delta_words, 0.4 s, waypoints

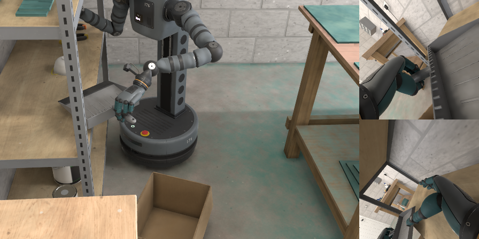R -485 783 1707, 36 0 -93, -93 6 -36, 96, tips 15 -12 123, 21 106 124, 4 106 125, -13 107 122, -28 104 102. L -182 938 1262, -18 94 -29, 57 34 75, 0, tips 14 -37 122, 23 -48 123, 5 -48 123, -10 -44 56, -22 -41 51. Camera 1601, 2 59 80, 100 -4 0

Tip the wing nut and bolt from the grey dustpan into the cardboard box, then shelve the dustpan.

R up 1 tipaway 0 L left 97 up 2 away 17 tipnear 1 cw 13t503479492i496514493m501501499r500500499l500500500
